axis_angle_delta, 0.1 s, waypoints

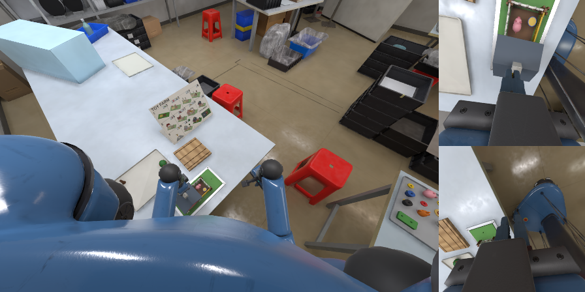R 364 -111 210, 11 4 -99, -69 -72 -11, 12. L 251 239 184, 0 1 -100, -51 -86 -1, 3. Base. Camera 96 15 921, 51 12 -85, 23 -97 0

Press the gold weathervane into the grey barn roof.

right position: 0.0 0.1 0.1; rotation: -0.50 0.09 0.86 0.2
left position: -0.6 -1.0 0.2; rotation: -0.36 -0.01 -0.93 1.2; gripper: 0.0
base: 0.0 0.0 -0.1
